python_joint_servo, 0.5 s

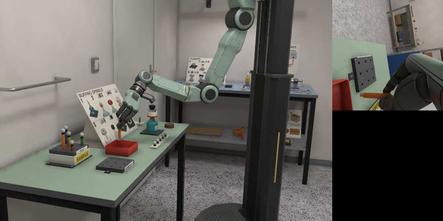R joints -4 18 92 37 -72 -96, 703 157 150, 61 1 -80, 4 100 4, 0, tips 20 44 148, 22 71 150, 8 54 78, -14 51 69. Torso joints 690. Base. Camera 831 1620 523, -22 -95 -21, -97 22 2
arm.servo_j([-0.063, 0.315, 1.598, 0.650, -1.259, -1.671])
arm.gripper.move(0.000)
arm.move_thumb(0.020, 0.044, 0.148)
arm.move_index(0.022, 0.071, 0.150)
arm.move_middle(0.008, 0.054, 0.078)
arm.move_ring(-0.014, 0.051, 0.069)
torso.move(0.690)
base.move(0.000, 0.000, 0.000)

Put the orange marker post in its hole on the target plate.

arm.servo_j([-0.237, 0.476, 1.270, 0.666, -1.079, -1.728])
arm.move_thumb(0.021, 0.049, 0.147)
arm.move_index(0.022, 0.067, 0.148)
arm.move_middle(0.008, 0.054, 0.077)
arm.move_ring(-0.014, 0.050, 0.070)
